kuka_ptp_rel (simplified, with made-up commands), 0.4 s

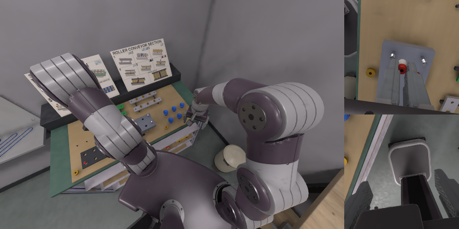R joints -38 19 9 110 0 43 38, 348 36 1062, 0 0 -100, 0 -100 0, 94. L joints 69 4 27 121 -1 28 -106, 156 453 1016, -1 0 -100, 61 79 0, 12. Torso joints 764. Base. Camera 6 29 1628, 51 21 -83, 38 -92 0

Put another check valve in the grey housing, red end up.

R: PTP_REL {A1 -0.06, A2 0.06, A3 -0.02, A4 -0.07, A5 -0.02, A6 0.04, A7 0.08}
L: PTP_REL {A1 -19.12, A2 -1.95, A3 1.74, A4 3.47, A5 0.27, A6 -3.31, A7 18.87}
L: GRIP(0.0)
